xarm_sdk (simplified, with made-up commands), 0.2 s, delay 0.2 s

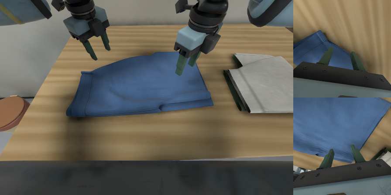R 505 -125 880, 1 0 -100, 64 -77 0, 53. L 595 171 869, 4 -1 -100, 81 -59 4, 56. Base. Head 0 58. Camera 232 0 1127, 53 0 -85, 0 -100 0
right.set_servo_cartesian([504.5, -125.1, 879.5, 179.8, -0.5, 40.1])
right.set_gripper_position(409)
left.set_servo_cartesian([595.2, 171.2, 869.3, 177.8, -1.0, 54.0])
left.set_gripper_position(430)
base.move(0.0, 0.0, 0.0)
head.move(0.0, 58.0)

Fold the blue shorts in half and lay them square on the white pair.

right.set_servo_cartesian([469.5, -96.5, 879.5, 179.9, -0.3, 28.7])
left.set_servo_cartesian([603.9, 130.7, 874.3, 178.5, -0.9, 38.7])
base.move(-0.1, 0.0, 0.0)
head.move(0.1, 57.9)
